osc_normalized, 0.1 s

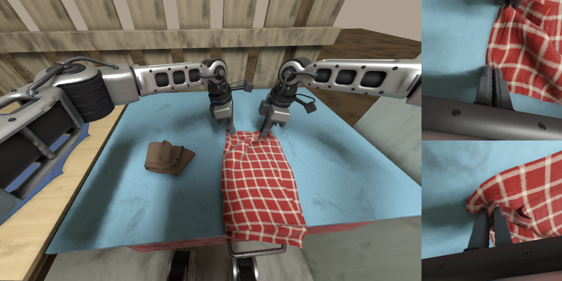R 506 -161 157, -2 13 -99, -100 7 2, 9. L 513 -51 158, -5 -34 -94, -100 7 3, 3. Base. Head 3 46. Camera 120 4 505, 70 4 -72, 5 -100 0

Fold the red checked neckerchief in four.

[-0.001, 0.000, 0.006, 0.000, 0.000, 0.000, 0.86, -0.004, -0.001, 0.006, 0.000, 0.000, 0.000, 0.93, 0.000, 0.000, 0.000, 0.000, 0.000]
